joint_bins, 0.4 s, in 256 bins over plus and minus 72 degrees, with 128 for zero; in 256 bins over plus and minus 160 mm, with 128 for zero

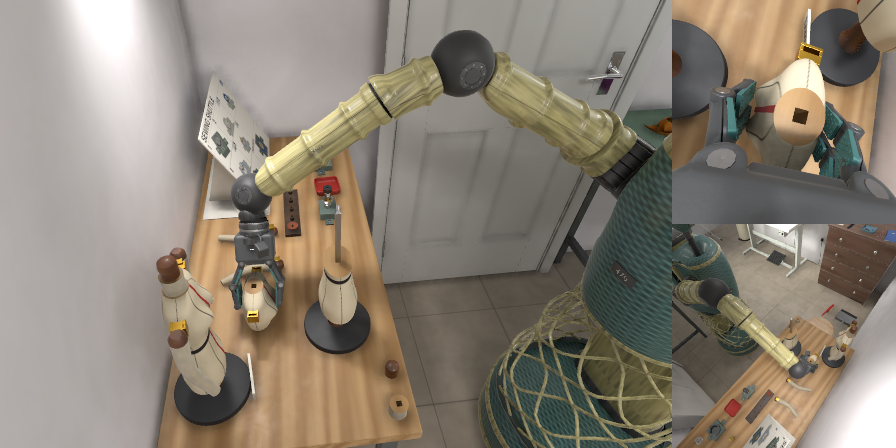R joints 125 5 -3 70 -141 58 -107, 954 -194 853, 11 53 -84, 98 -19 0, 75. Torso joints 484. Base. Camera 953 426 1614, -20 -71 -67, -96 27 0

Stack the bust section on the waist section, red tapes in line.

140 126 122 133 129 137 129 142 128 128 128 128
